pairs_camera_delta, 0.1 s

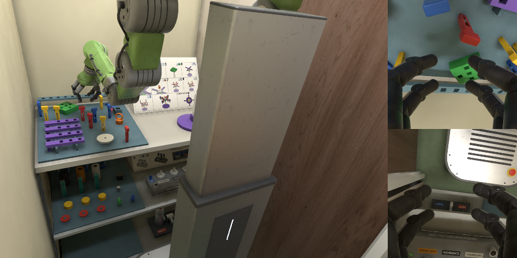R 70 247 1220, -3 94 33, -79 18 -59, 50, tips 18 -33 147, 18 33 147, -18 33 147, -18 -33 147. L -513 -153 1169, -45 65 61, -72 14 -68, 36, tips 18 26 147, 18 -26 146, -18 -26 146, -18 26 146. Base. Camera 1469, 13 -86 -49

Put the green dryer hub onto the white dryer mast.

R: position x=+0 y=+0 z=+0 grip=+1 index index_x=+0 index_y=+0 index_z=+0 middle middle_x=+0 middle_y=+0 middle_z=+0 ring ring_x=+0 ring_y=-1 ring_z=+0 | L: position x=-53 y=+10 z=+1 rotation rx=+2.4 ry=-17.2 rz=-7.6 grip=+1 thumb thumb_x=+0 thumb_y=+1 thumb_z=+0 index index_x=+0 index_y=-1 index_z=+0 middle middle_x=+0 middle_y=+0 middle_z=+0 ring ring_x=+0 ring_y=+0 ring_z=+0 | base forward=+0 left=+0 turn_left=+0.0
